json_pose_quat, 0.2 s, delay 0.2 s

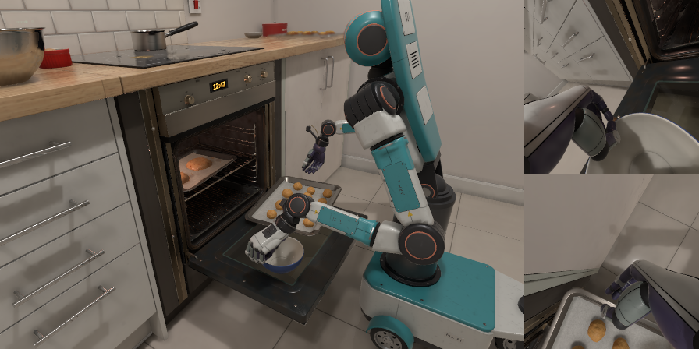R 556 -287 71, 28 75 -59, 8 -63 -77, 17, tips 15 31 122, 21 64 123, 4 64 123, -12 65 120, -28 66 108. L 383 370 62, 12 2 -99, -56 -82 -9, 0, tips 18 -41 104, 20 -55 104, 7 -36 87, -9 -31 78, -18 -32 70. Camera -61 1005 734, 50 -75 -44, -84 -55 -3
{"right": {"position": [0.556, -0.287, 0.071], "rotation": [0.427, -0.892, 0.025, -0.147], "gripper": 0.017, "thumb": [0.015, 0.031, 0.122], "index": [0.021, 0.064, 0.123], "middle": [0.004, 0.064, 0.123], "ring": [-0.012, 0.065, 0.120], "little": [-0.028, 0.066, 0.108]}, "left": {"position": [0.383, 0.370, 0.062], "rotation": [0.029, -0.952, 0.298, -0.056], "gripper": 0.000, "thumb": [0.018, -0.041, 0.104], "index": [0.020, -0.055, 0.104], "middle": [0.007, -0.036, 0.087], "ring": [-0.009, -0.031, 0.078], "little": [-0.018, -0.032, 0.070]}}

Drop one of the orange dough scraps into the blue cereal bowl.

{"right": {"position": [0.556, -0.287, 0.070], "gripper": 0.018, "little": [-0.028, 0.067, 0.108]}, "left": {"position": [0.383, 0.370, 0.074], "thumb": [0.019, -0.047, 0.099], "index": [0.021, -0.046, 0.098], "middle": [0.007, -0.036, 0.085], "ring": [-0.009, -0.031, 0.076], "little": [-0.018, -0.032, 0.069]}}
